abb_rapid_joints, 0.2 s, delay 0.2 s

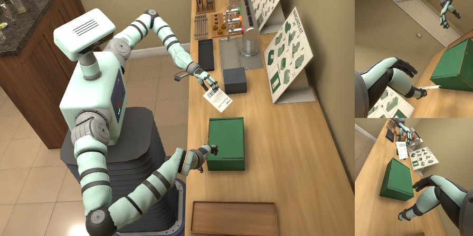R joints 28 81 -24 124 104 -52 1, 424 -232 175, 10 14 -98, 57 80 17, 70, tips 12 -2 105, 18 80 105, 3 80 105. L joints 53 83 -72 130 -24 -21 111, 455 161 167, 44 -39 -81, -57 57 -59, 43, tips 13 -9 105, 18 -64 106, 3 -64 105. Torso joints 257. Base. Camera 511 -917 1116, -16 69 -71, 98 4 -18
T_ROB_R: MoveAbsJ [27.7,80.6,-24.2,124.3,103.9,-52.2,1.4], vmax, fine, tool0;
T_ROB_R: g_MoveTo 69.6;
T_ROB_R: Set_thumb [12.3,-2.1,104.8];
T_ROB_R: Set_index [17.9,80.0,105.3];
T_ROB_R: Set_middle [3.3,80.3,105.4];
T_ROB_L: MoveAbsJ [53.5,83.4,-72.2,129.6,-24.3,-21.0,111.0], vmax, fine, tool0;
T_ROB_L: g_MoveTo 43.0;
T_ROB_L: Set_thumb [12.7,-8.7,104.6];
T_ROB_L: Set_index [17.7,-64.4,105.6];
T_ROB_L: Set_middle [3.4,-64.2,105.2];
Set_torso [257.4];
Set_base [0.0,0.0,0.0];

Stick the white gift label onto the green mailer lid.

T_ROB_R: MoveAbsJ [27.7,80.7,-24.1,124.4,104.0,-52.2,1.4], vmax, fine, tool0;
T_ROB_R: g_MoveTo 70.3;
T_ROB_R: Set_thumb [12.4,-2.4,104.8];
T_ROB_R: Set_index [17.8,80.3,105.2];
T_ROB_R: Set_middle [3.4,80.7,105.4];
T_ROB_L: MoveAbsJ [51.7,80.9,-72.2,135.0,-20.8,-39.3,115.4], vmax, fine, tool0;
T_ROB_L: g_MoveTo 35.0;
T_ROB_L: Set_thumb [12.6,-8.9,104.4];
T_ROB_L: Set_index [17.7,-54.7,105.6];
T_ROB_L: Set_middle [3.4,-56.0,105.2];
